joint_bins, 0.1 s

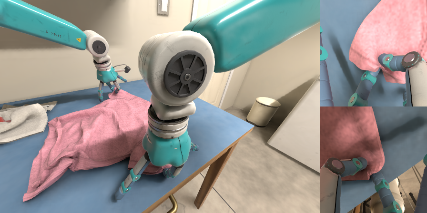R joints 89 18 -99 109 78 -66 -103, 295 0 14, 1 0 -100, -83 -56 -1, 11, tips 0 -21 124, 93 0 112, 0 4 125, -96 0 109. L joints 81 40 -93 61 -98 56 -74, 648 259 44, 33 5 -94, -43 -88 -20, 0, tips 0 17 121, 85 0 117, 0 4 122, -76 0 122. Torso joints 439. Base. Head 3 32. Camera 166 4 254, 85 4 -52, 5 -100 0

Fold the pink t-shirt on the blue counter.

128 128 128 128 128 128 128 0 128 135 124 127 128 130 128 121 120 129 128 129 128 128 128 129 128 128 129 1 128 128 128 128 128 128 128 128 128 128 128 128 128 128 128 128 128 128
